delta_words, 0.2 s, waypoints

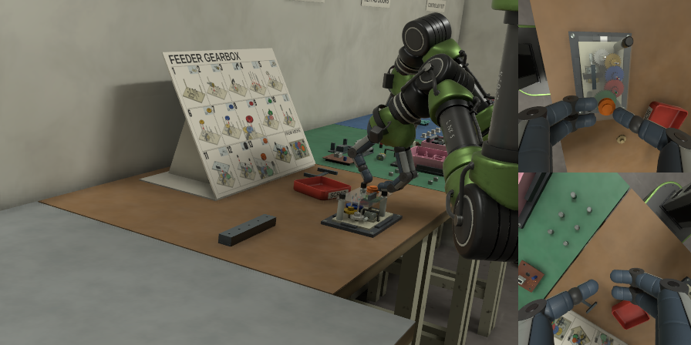R 326 274 1502, 0 100 0, 25 0 -97, 15, tips 0 -16 130, 12 15 131, -12 15 130. L 246 329 1252, -12 99 8, -79 -14 60, 19, tips 0 19 129, 12 -17 130, -12 -17 131. Base. Camera 391, 2 25 97, 100 -9 0

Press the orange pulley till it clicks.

R right 0 open 1t500500500i500500500m500500500 L right 8 up 1 near 6 tipaway 2 tipleft 2t500500500i500500500m500499500 B500500500
